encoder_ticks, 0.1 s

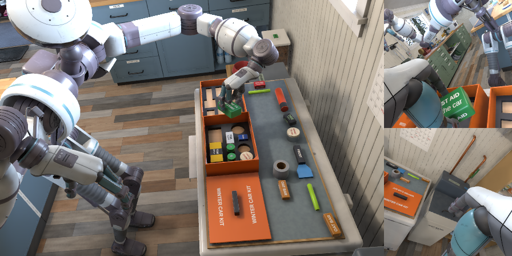R joints 16 76 63 129 91 -107 27, 426 -503 418, 0 -1 -100, 100 0 0, 119, tips 21 -14 152, 30 130 154, 6 130 155. L joints 109 45 -86 86 140 -90 -93, 652 136 152, -21 -26 -94, 65 68 -33, 33, tips 21 -21 153, 22 -92 155, 9 -55 79. Torso joints 438. Base. Camera 801 -865 1018, -22 69 -69, 97 19 -13
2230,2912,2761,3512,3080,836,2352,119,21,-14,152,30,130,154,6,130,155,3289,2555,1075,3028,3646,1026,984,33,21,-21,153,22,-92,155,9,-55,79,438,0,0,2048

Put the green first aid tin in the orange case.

2230,2910,2761,3512,3080,836,2351,119,21,-14,152,30,130,154,6,130,155,3287,2518,1072,3018,3649,963,943,18,23,-36,151,24,-79,152,9,-55,79,439,0,0,2048
